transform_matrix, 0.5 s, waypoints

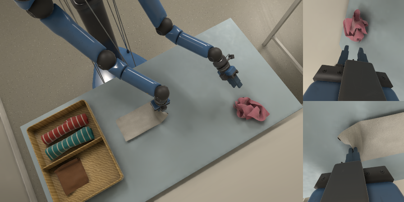R 597 67 36, 0 -8 -100, 0 -100 8, 3. L 711 498 105, 77 28 -57, -54 -19 -82, 31. Base. Camera 932 -107 1318, -29 12 -95, 49 87 -4
right matrix: 1.000 -0.004 0.004 0.597 -0.004 -0.997 -0.081 0.067 0.004 0.081 -0.997 0.036; gripper: 0.003
left matrix: 0.343 -0.539 0.769 0.711 -0.939 -0.194 0.283 0.498 -0.004 -0.820 -0.573 0.105; gripper: 0.031
base: 0.000 0.000 0.000

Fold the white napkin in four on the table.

right matrix: 1.000 -0.003 0.000 0.596 -0.003 -0.998 -0.062 0.028 0.001 0.062 -0.998 0.084; gripper: 0.000
left matrix: 0.343 -0.539 0.769 0.711 -0.939 -0.194 0.283 0.497 -0.004 -0.820 -0.573 0.105
